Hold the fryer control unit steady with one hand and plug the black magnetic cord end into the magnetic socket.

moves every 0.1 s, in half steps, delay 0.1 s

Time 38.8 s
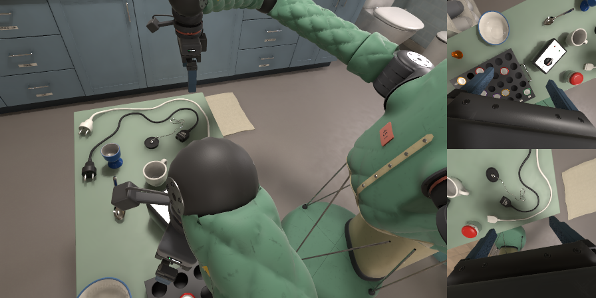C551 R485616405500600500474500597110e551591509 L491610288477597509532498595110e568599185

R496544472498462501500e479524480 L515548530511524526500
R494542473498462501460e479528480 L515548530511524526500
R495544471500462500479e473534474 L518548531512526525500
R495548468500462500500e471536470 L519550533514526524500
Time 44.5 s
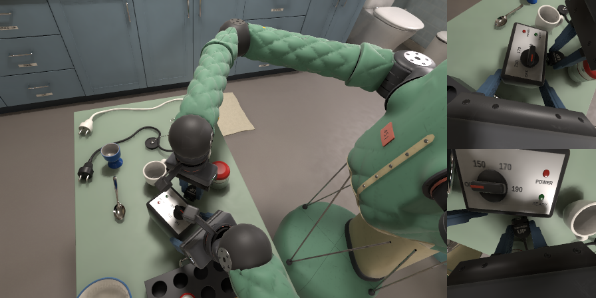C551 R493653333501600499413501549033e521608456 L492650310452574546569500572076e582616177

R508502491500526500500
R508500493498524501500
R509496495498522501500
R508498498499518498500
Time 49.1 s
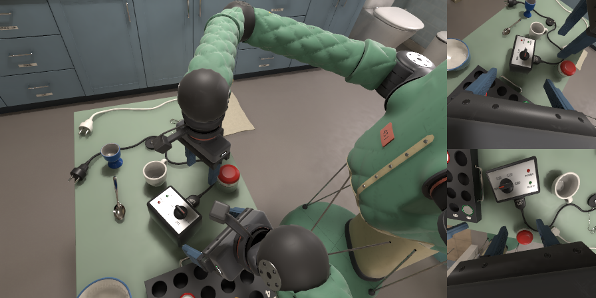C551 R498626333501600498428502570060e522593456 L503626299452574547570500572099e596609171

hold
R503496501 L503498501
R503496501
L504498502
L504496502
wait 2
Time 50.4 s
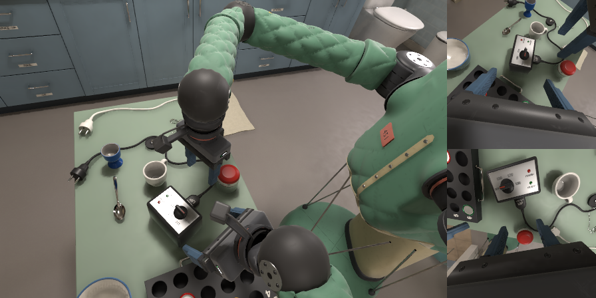C551 R498626333501600498428502570060e522593456 L503626299452574547570500572099e597609171

done
